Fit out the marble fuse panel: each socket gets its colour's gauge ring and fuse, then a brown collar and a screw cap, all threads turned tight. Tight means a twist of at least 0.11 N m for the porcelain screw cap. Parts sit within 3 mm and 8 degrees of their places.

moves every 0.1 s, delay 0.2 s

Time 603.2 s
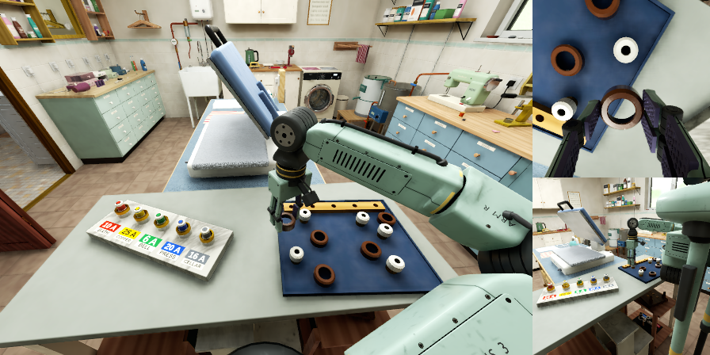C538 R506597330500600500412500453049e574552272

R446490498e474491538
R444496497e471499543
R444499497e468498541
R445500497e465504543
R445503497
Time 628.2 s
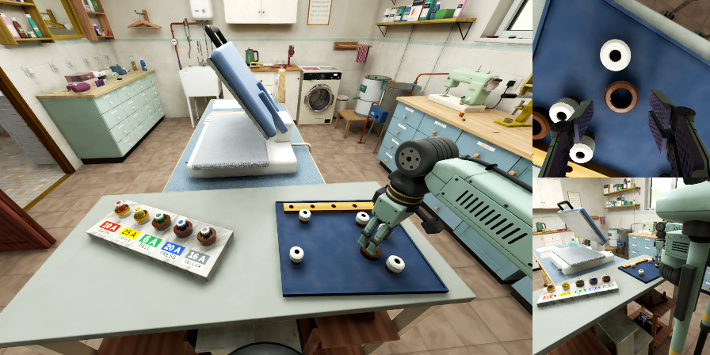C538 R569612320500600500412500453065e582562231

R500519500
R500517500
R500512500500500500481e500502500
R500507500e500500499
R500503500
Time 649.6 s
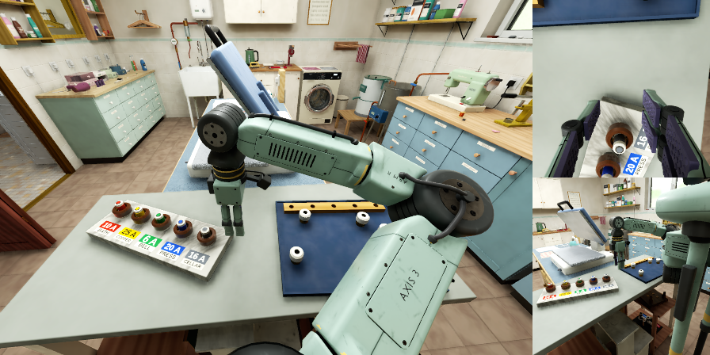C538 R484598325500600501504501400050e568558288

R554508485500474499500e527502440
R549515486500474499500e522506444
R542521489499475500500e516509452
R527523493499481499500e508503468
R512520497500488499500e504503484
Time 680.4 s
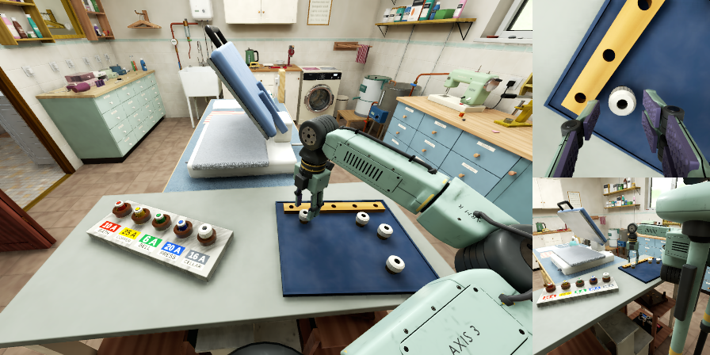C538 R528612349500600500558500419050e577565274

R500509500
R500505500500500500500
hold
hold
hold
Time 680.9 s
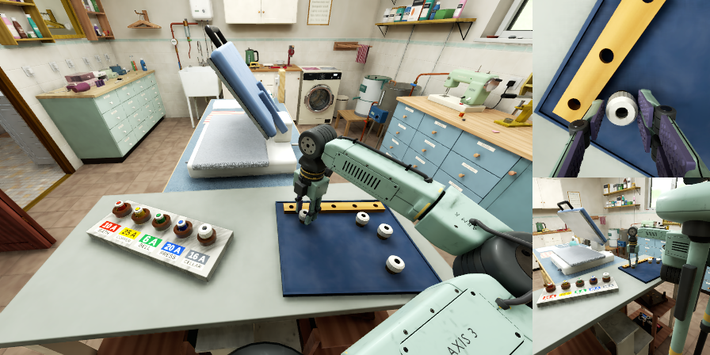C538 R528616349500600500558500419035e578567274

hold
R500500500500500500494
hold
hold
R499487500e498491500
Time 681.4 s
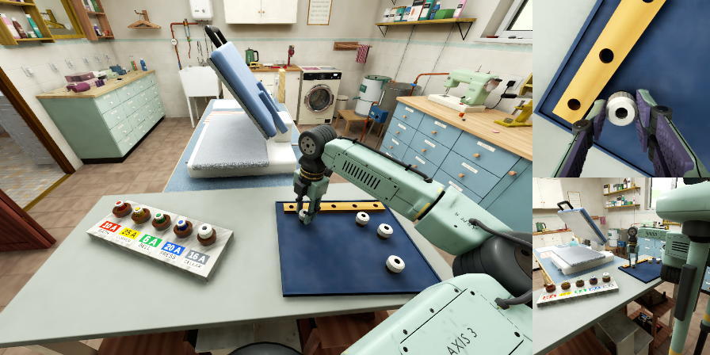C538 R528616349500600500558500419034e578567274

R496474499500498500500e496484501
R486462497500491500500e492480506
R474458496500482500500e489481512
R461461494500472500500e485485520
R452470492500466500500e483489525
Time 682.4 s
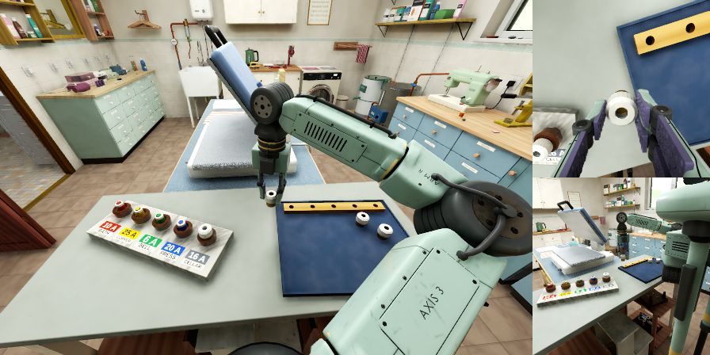C538 R492592343501600500600499491034e564557292

R442499490500463501500e467500533
R443500490500463501500e465489526
R443500490500463500500e461488525
R443500490500463500500e458495527
R442502490500463501500e455503529
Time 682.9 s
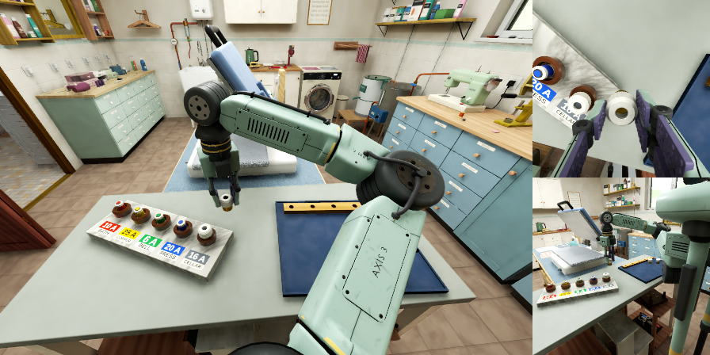C538 R465591339501600500587499550034e546553309

R448506491500464501500e458507525
R454510492500464501500e461511522
R469514495500474501500e475514515
R483515497500484501500e487510508
R494511499500493500500e497507503
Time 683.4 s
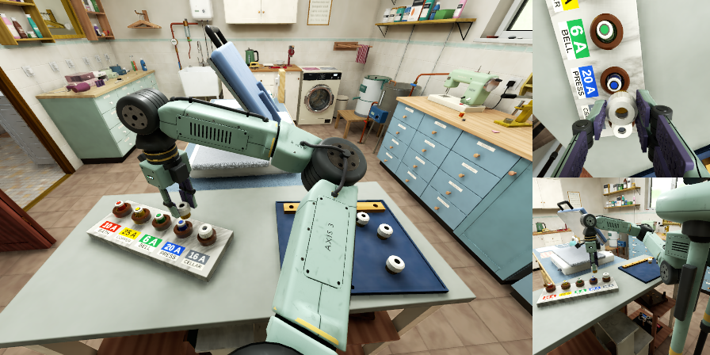C538 R439595335500600500541500591034e526557321

R499504500
hold
hold
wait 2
R500502500
R501504500
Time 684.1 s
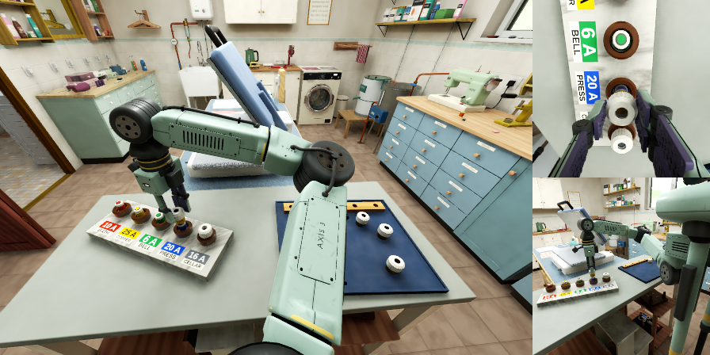C538 R438598335500600500535500594034e525559322

R501506500
R500505500
R500505499
R500505499
R500506500
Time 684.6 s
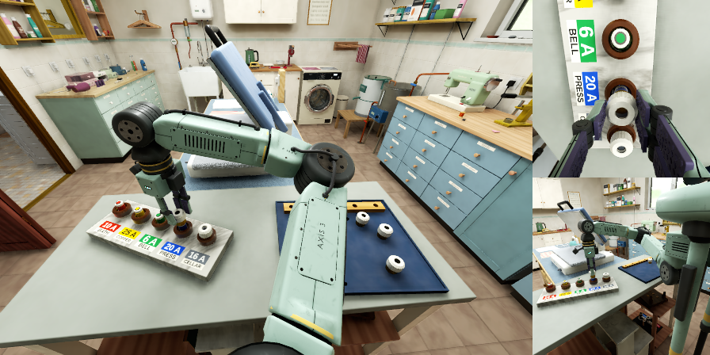C538 R438600335500600500535500594034e525560323

R500506500
R500505500
R500505500
R500505500
R500505500
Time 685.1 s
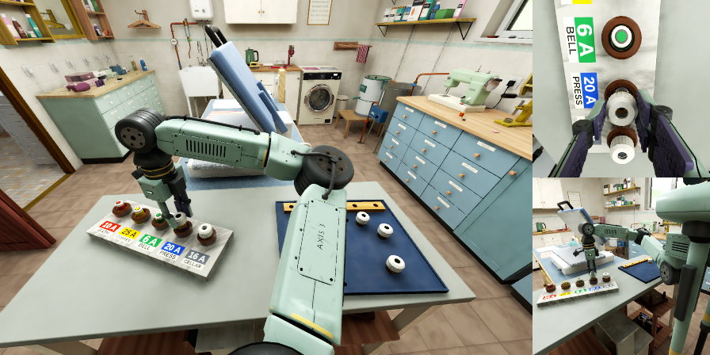C538 R438604335500600500535500594034e525562323

R500505500
R500505500
hold
R500501500
hold
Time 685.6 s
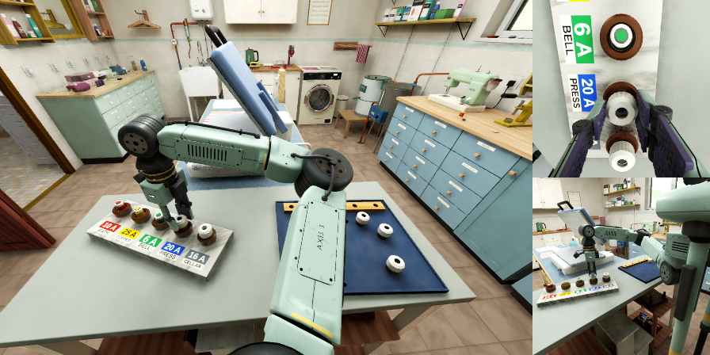C538 R438605335500600500535500594034e526563323

hold
R500500500500522500500e502490497
R500500500500545500500
R500500500501555500500e503481493
R500500500500557500500e502479492
R500500500500557500500
R500500500500556500500e501490496
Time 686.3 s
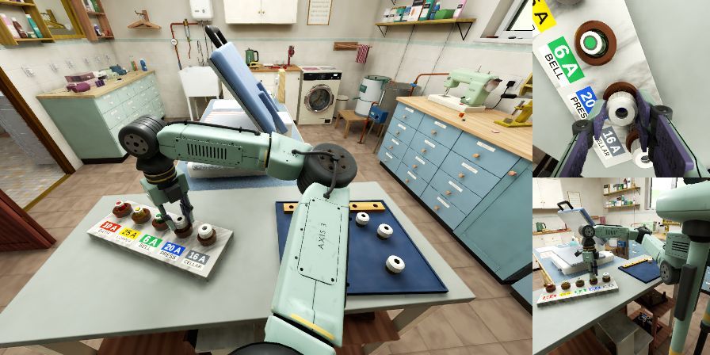C538 R438606335500600500588500547034e527556321

R500500500500556500500e500495498
R500500500500557500500
R500500500500557500500e500502501
R500500500500556500500
R500500500500556500500e500502501
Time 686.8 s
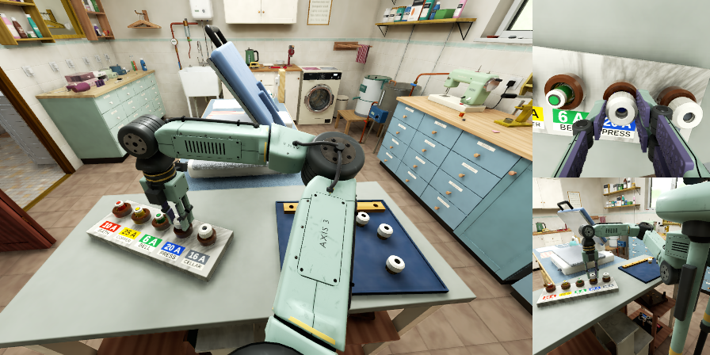C538 R438606335500600500586500449034e527553319

R500500500500557500500
R500500500500557500500e500505502
R500500500500557500500
R500500500500556500500e500501500
R500500500500556500500e500500500
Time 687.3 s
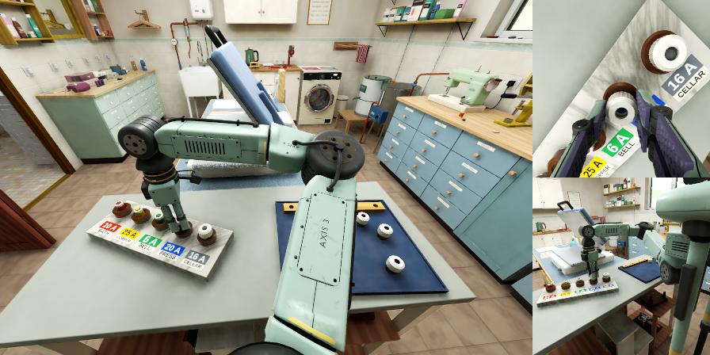C538 R438606335500600500501500400034e526553320

R500500500500557500500
R500500500500557500500e501500500
R500500500500557500500e501503501
R500500500500556500500e500505502
R500500500500556501500
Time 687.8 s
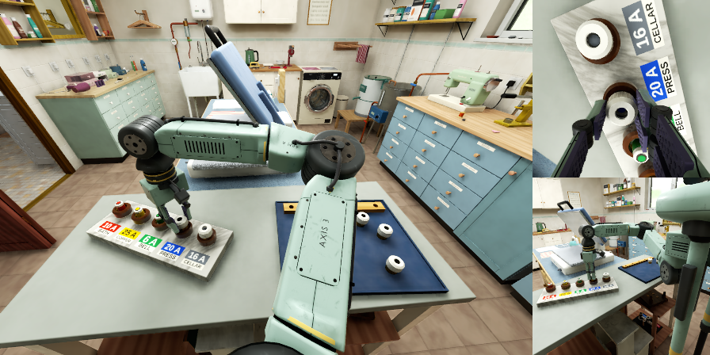C538 R438606335500600500415500447034e526553320

R500500500500556501500e501501500
R500500500500556500500
R500500500500556500500e500501500
R500500500500557500500e501501500
R500500500500557500500
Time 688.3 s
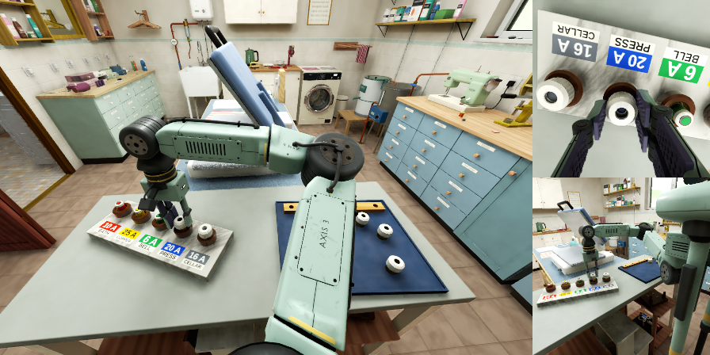C538 R438606335500600500410500544034e527553319

R500500500501556500500e501493497
R500500500500554500510e501498499
R500500500500535500509
hold
hold
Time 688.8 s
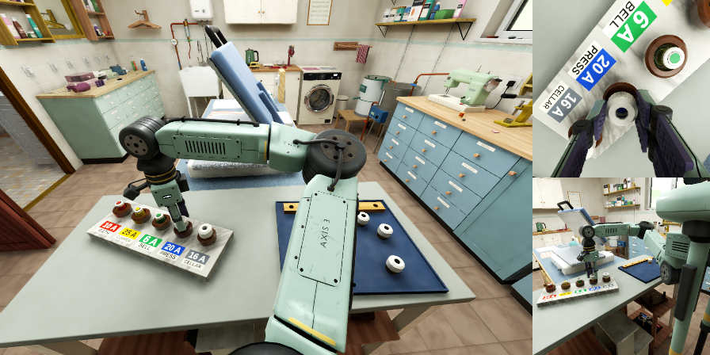C538 R438606335500600499476500597037e527551319

hold
hold
R499500500500478500500
R499500500500456500500
R499501500500445500500e499518507
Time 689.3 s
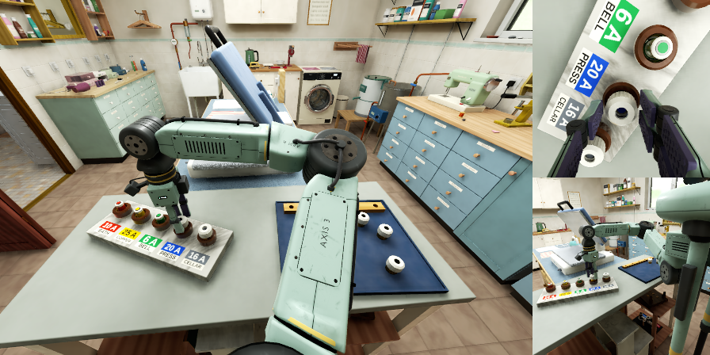C538 R438606335500600500470500595043e527553319

R500500500500444500500
R500500500500445500500
R500500500500445500500e498518506
R500501500500444500500e499505502
R500500500500444500500e501497499
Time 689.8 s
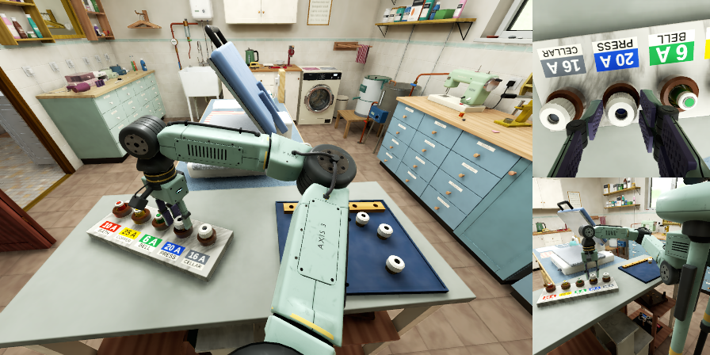C538 R438606335500600500404500527043e526562323

R500500500501444500500
R500500500501445500500e499503501
R500500500500445500500e499499500
R500499500500444499500e499502501
R500500500500445500500e500497499
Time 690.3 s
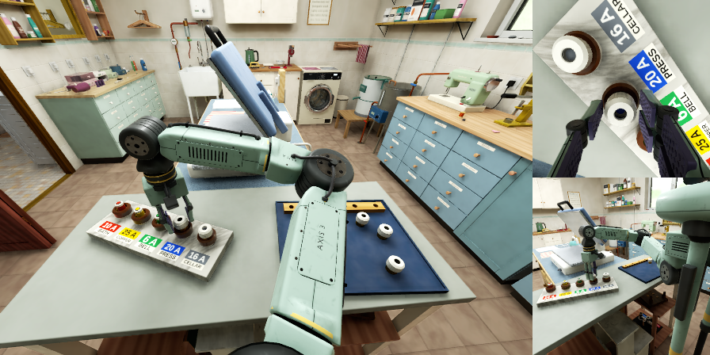C538 R438606335500600500426500432043e526563323

R500501500500445500500e500497499
R501500500500445500500e500501500
R499500500500445500500e499499500
R500500500500444500500e499502501
R500500500500445500500e500499500
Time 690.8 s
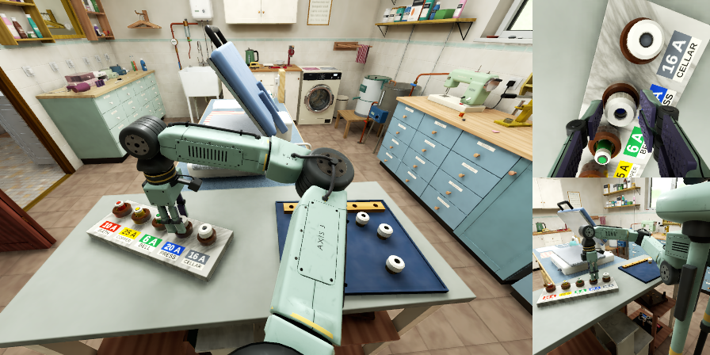C538 R438606335500600500517500402043e526562323

R500500500500445500500e501497499
R500500500501445500500e499503501
R500500500500445500500e501498499
R500500500500445500500e500497499
R500499500500444500500e500500500
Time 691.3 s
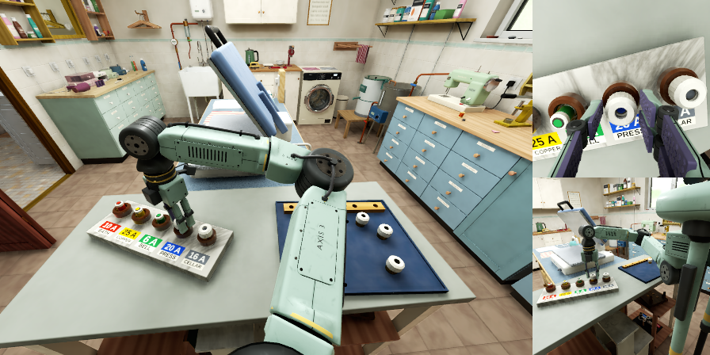C538 R438606335500600500596500471043e526563323

R500500499500445500500e500499500
R500501500500445500500e501501500
R500500500500445500500e500504501
R500500500500445500500e500500500
R500500501500447500486e500500500
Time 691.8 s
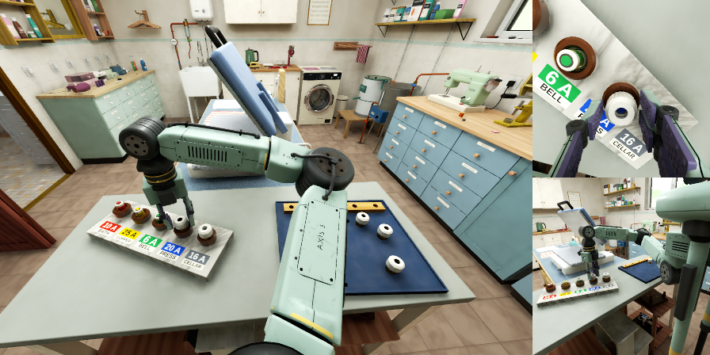C538 R438606335500600500582500557043e526563323

R500500500500462500500
R500500500500479500500
R500500500500491500500
hold
R500500500500500500494
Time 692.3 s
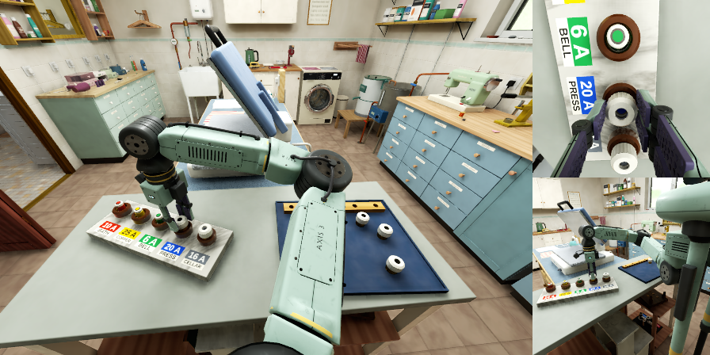C538 R438606335500600500537500593035e526564324

hold
R500500500500504500500
R500500500500523500500e503491497
R500500500500544500500
R500500500500555500500e503483494
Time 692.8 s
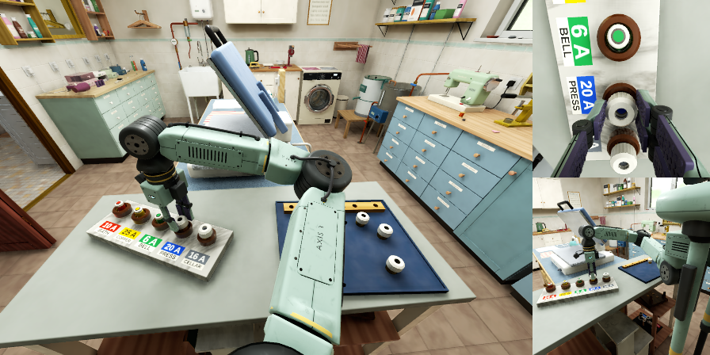C538 R438606335500600500548500588034e526563323

R500500500500557500500
R500500500500557500500e502481493
R500500500500557500500
R500500500500557500500
R500500500500557500500e500495498
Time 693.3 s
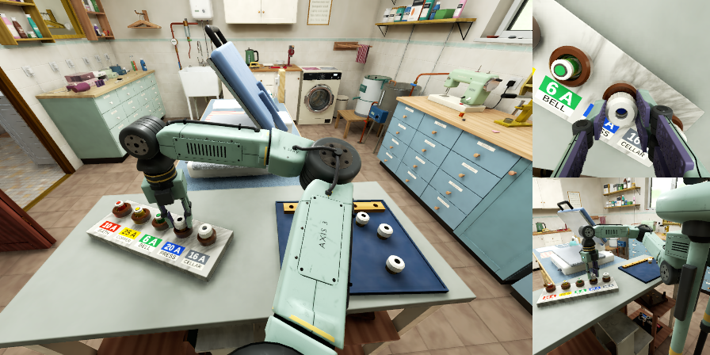C538 R438607335500600500600500505034e527554320

R500500500500557500500e500503501
R500500500500557500500e500505502
R500500500500556500500
R500500500500556500500e500500500
R500500500500557500500
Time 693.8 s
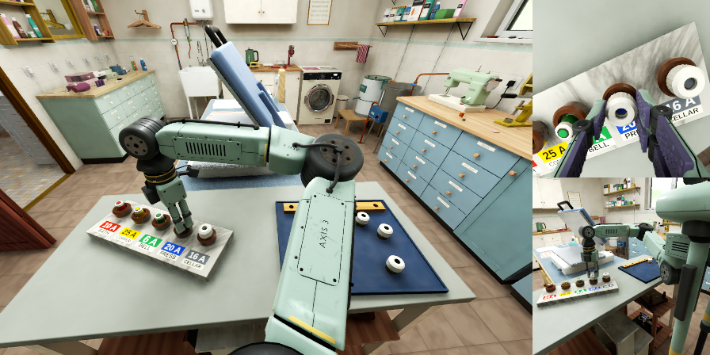C538 R438607335500600500556500417034e527553320

R500500500500558500500e500502501
R500500500500557500500
R500500500500557500500e500500500
R500500500500556500500e501501500
R500500500500556500500e500503501
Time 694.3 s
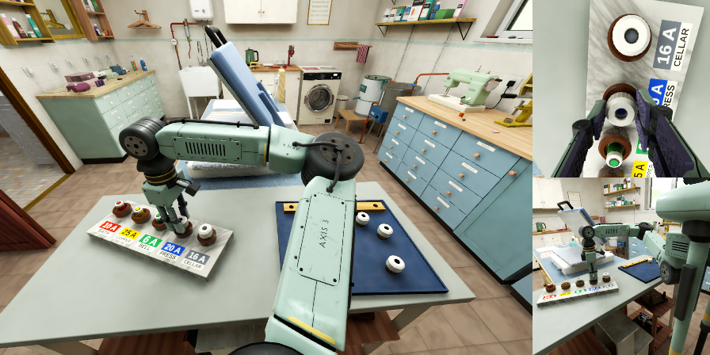C538 R438607335500600500458500409034e527553319

R500500500500557500500e500500500
R500500500500557500500e501498499
R500500500500557500500e501501500
R500500500500556500500
R500500500500556500500e500502501
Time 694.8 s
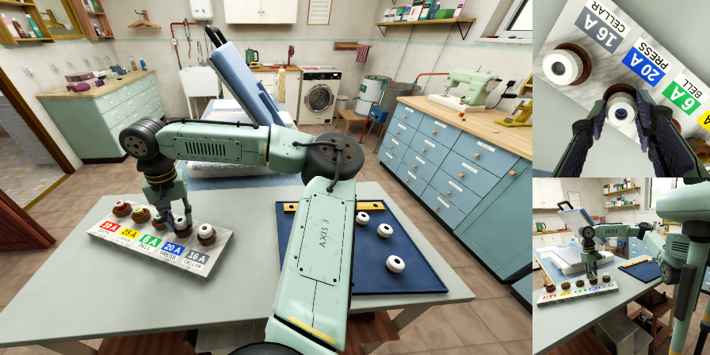C538 R438607335500600500400500490034e527553320

R500500500500557500500
R500500500500558500500e500505502
R500500500501557500500
R500500500500557500500
R500500500500554500510
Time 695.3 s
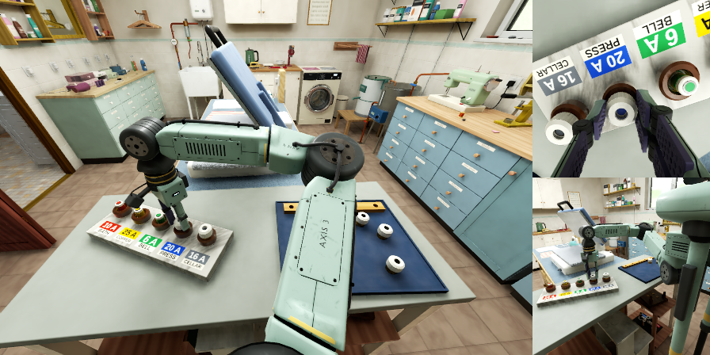C538 R438607335500600500439500579034e527553320

R500500500500534500509
R500500500500513500500
hold
R500500500501500500500
hold
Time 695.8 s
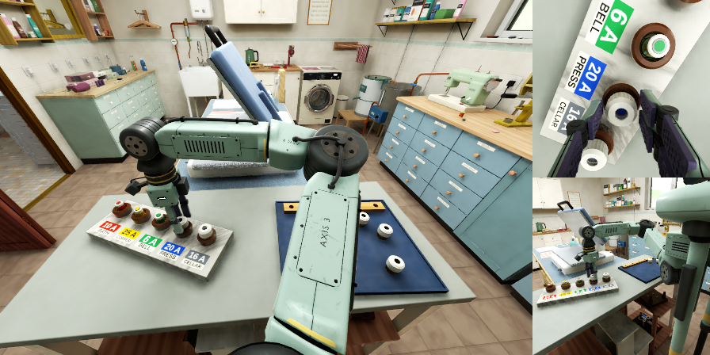C538 R438607335500600500486500599043e527549318

R500500500500500500500
hold
hold
R500500500500477500500
R500500500500455500500e500516507
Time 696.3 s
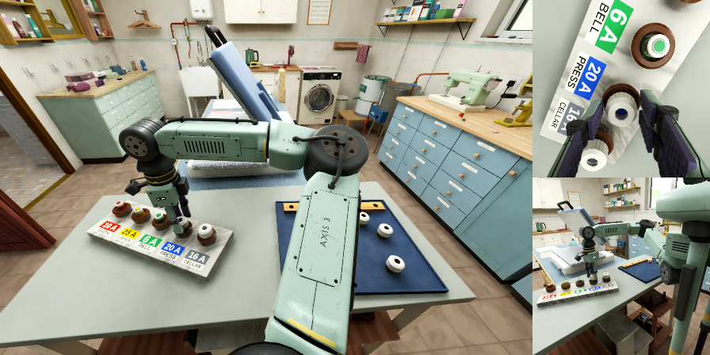C538 R438607335500600500487500599043e527549318

R500500500500445500500
R500500500500444500500e499518507
R500500500500443500500
R500500500500444500500
R500500500500444500500e497516506
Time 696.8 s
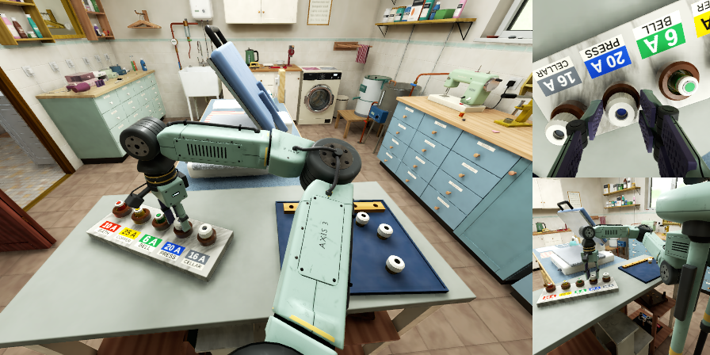C538 R438607335500600500413500549043e527558321

R500501500501444500500
R500500500501443500500e499500500
R499500500500445499500e499495499
R500499500500444499500e498498500
R500500500500443500500e500499500
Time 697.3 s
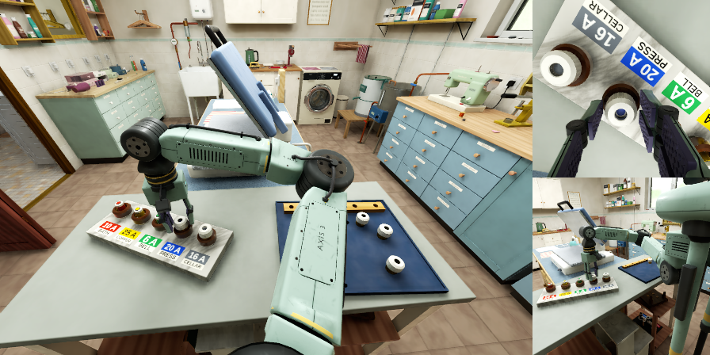C538 R438607335500600500412500453043e526563323

R500501500500444500500e501501500
R500500500500444500500e500500500
R499500500500444500500e500500500
R500500500500444500500e500503501
R500500500500445500500e501497499
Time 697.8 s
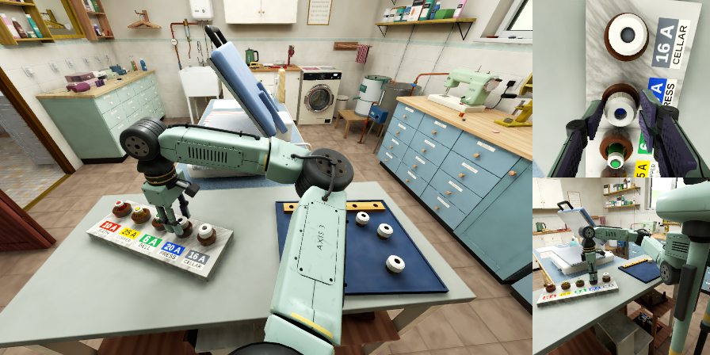C538 R438607335500600500494500400043e526563323

R500500500500445500500e501497499
R500500500501445500500e500501500
R500500500500444500500e501498499
R500500500500444500500e500500500
R500499500500443500500e500503501
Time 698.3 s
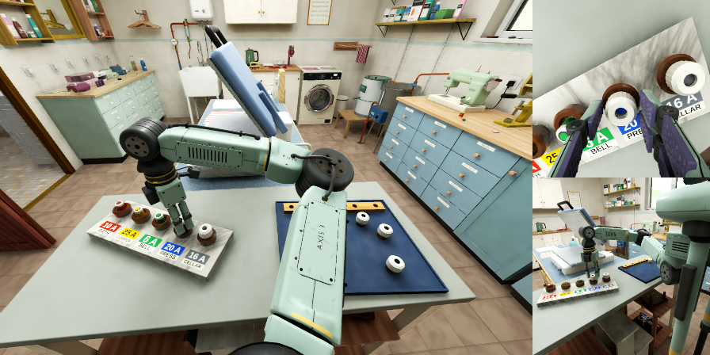C538 R438607335500600500581500442043e526563323

R500500500500444500500e500500500
R500500500500445500500e500503501
R500500500500445500500e501500500
R500501500500444500500e501497499
R500500500501444500500
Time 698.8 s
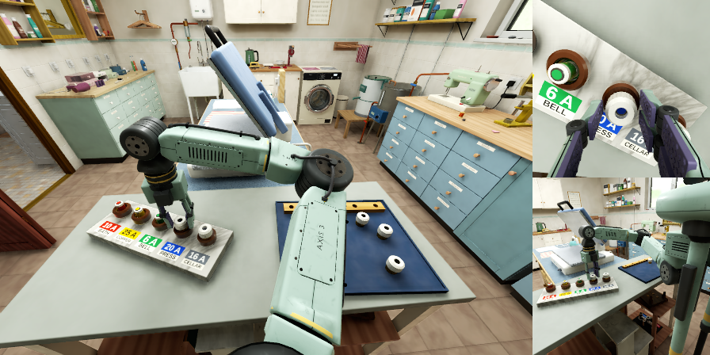C538 R438607335500600500592500538043e526564323

R500500500500448500486e498510503
R500500500500461500500
R500500500500478500500
R500500500500491500500
R500500500
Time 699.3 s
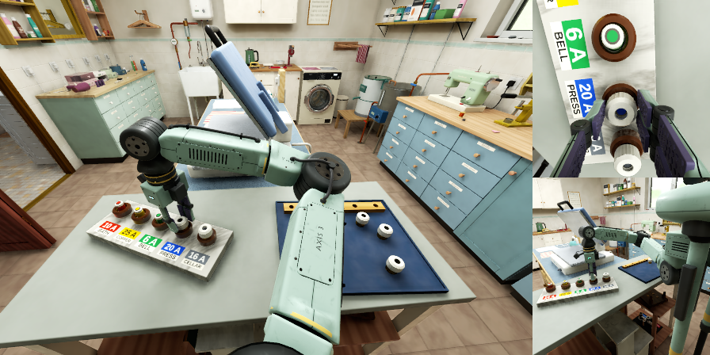C538 R438607335500600500538500592035e525567324

hold
R500500500500501500494
hold
R500500500500504500500
R500500500500522500500
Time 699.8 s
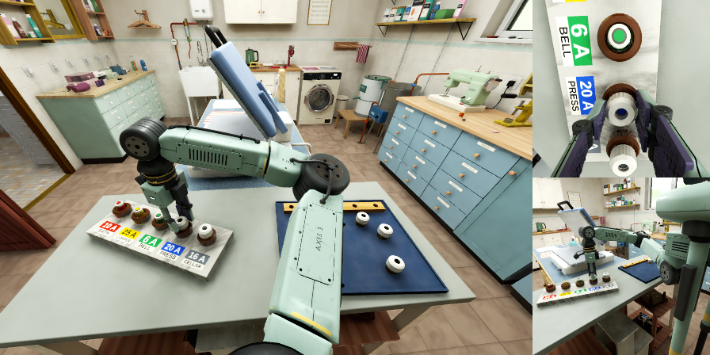C538 R438607335500600500538500593034e525567324

R500500500500542500500e503487496
R500500500500552500500
R500500500500554500500e503482494
R500500500500554500500
R500500500500555500500e502482494
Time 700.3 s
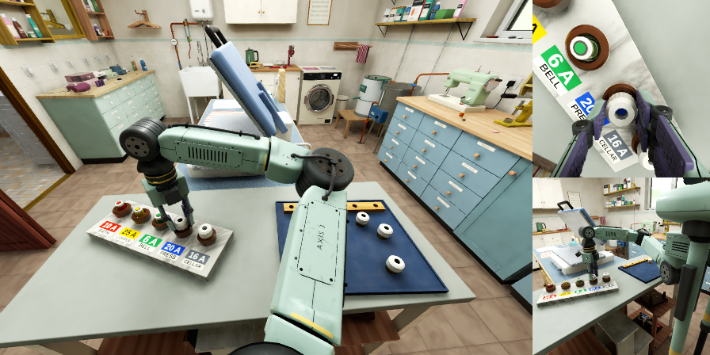C538 R438607335500600500592500538034e526561322

R500500500500555500500e502481493
R500500500500554500500
R500500500500554500500e501496498
R500500499500554500500
R500500499500555501500e501500500
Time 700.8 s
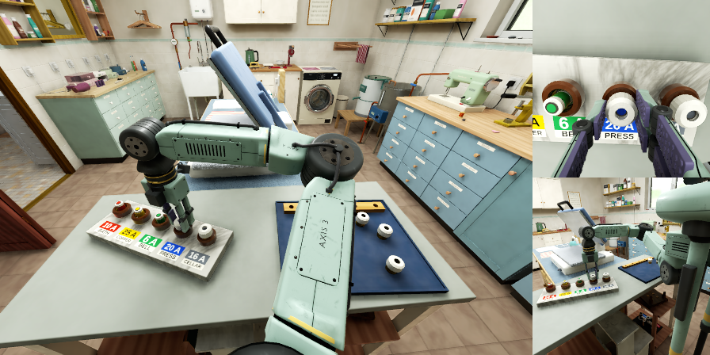C538 R438607335500600500583500444034e527554320

R500500499500555501500e501501500
R500500500500555500500
R500500500500554500500e500503501
R500500500500555500500
R500500500500555500500e501503501
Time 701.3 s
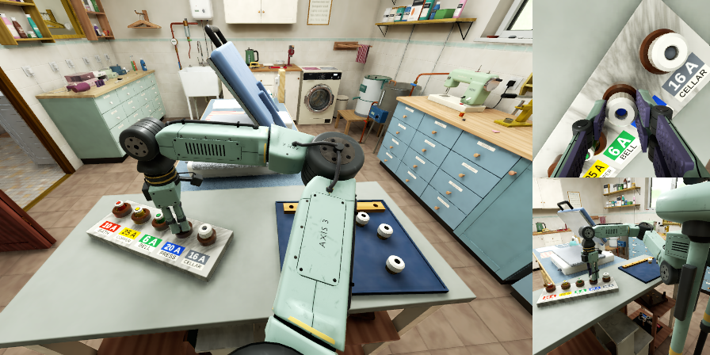C538 R438607335500600500509500400034e527553320

R500500499500554500500
R499500500500555500500e500502501
R499500500500555500500e500502501
R499500500500554500500
R500500500501554500500e501501500
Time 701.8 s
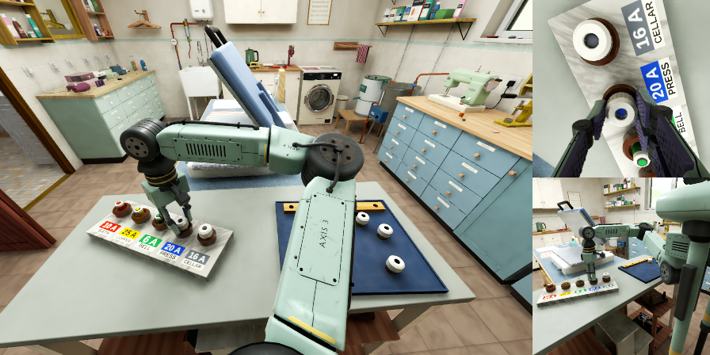C538 R438608335500600500421500439034e527554320

R500500500500555500500
R500500500500555500500e500503501
R500500500500555500500
R499500500500555500500e500502501
R500500500500554500500e500502501
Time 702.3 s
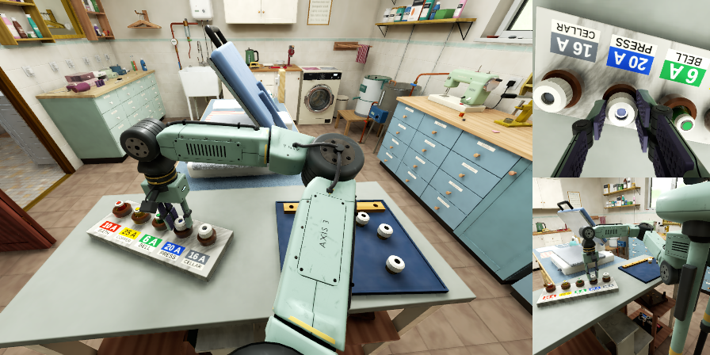C538 R438608335500600500405500531034e527553320

R500500500500548500500
R500500500500540500500
R499500500500533500500
R500500500500525500500
R500500501500514500500
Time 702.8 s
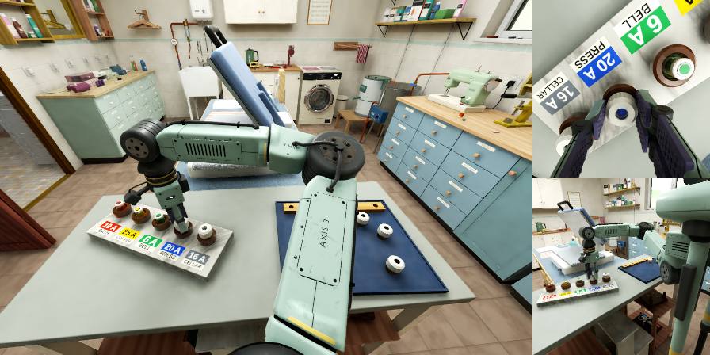C538 R438608335500600500459500591035e527552319

hold
R500500500500503500500
hold
hold
R501500500500502500512
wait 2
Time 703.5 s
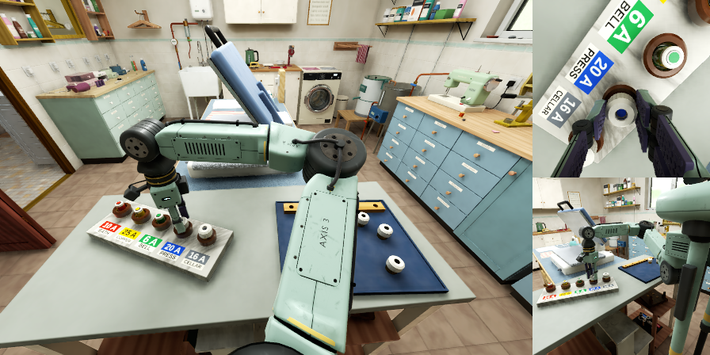C538 R438608335500600500465500594037e527551319

hold
hold
hold
R500488500
R500475500
R500459500e497481492
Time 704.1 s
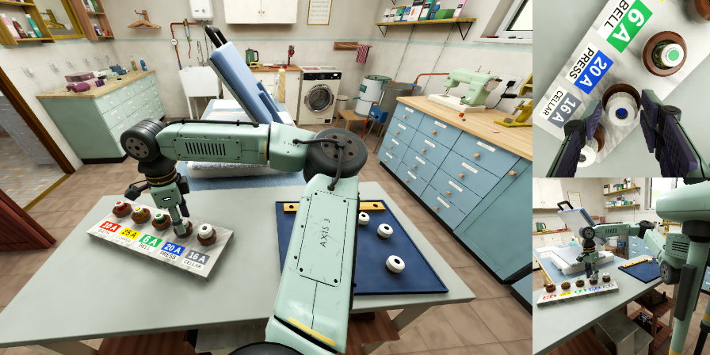C538 R438606335500600500467500594046e527550318

R504453500500499500504e498479490
R523465502500493500500e516490488
R543485504500485500500
R555497506500477500500
R558499506500471499500
